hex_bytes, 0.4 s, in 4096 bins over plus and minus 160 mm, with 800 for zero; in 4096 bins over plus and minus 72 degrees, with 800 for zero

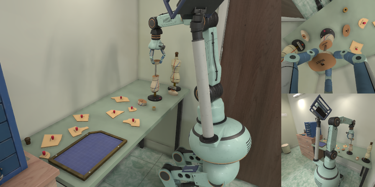R 99 348 1385, 1 100 6, -100 1 3, 46, tips 0 -34 147, 20 12 144, -31 19 147. Base. Camera 631, 0 39 92, 100 0 0

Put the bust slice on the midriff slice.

807800856800800800C708008008007FC8027F9800800800800800800
